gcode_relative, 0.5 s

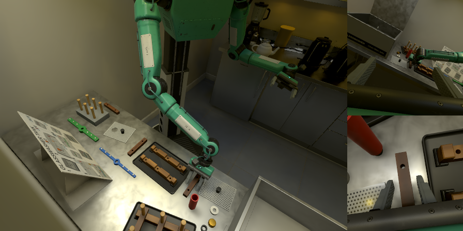R 644 -220 18, 29 -47 -83, -85 -52 0, 44. L 466 362 317, 57 -82 -10, -77 -57 29, 110. Base. Camera 977 -519 848, -66 33 -68, 39 92 7

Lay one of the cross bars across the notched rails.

T1 G91 G1 X-0.6 Y-1.1 Z-0.9 A0.0 B0.0 C0.0 S3.7
